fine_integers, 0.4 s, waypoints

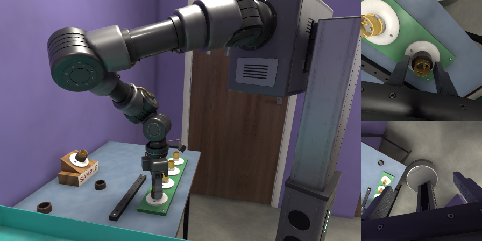R 453 -239 485, 0 0 -100, -26 -97 0, 110. L 241 358 47, 0 0 -100, -86 52 0, 45. Camera -242 795 453, 65 -72 -26, -74 -68 4
45343,-23919,48460,-31134,4120,-6,11000,24071,35812,4665,15416,-27350,-32,4464

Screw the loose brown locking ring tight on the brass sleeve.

45330,-23915,48469,-31134,4117,-8,11000,24048,35819,4645,14752,-27721,-27,40
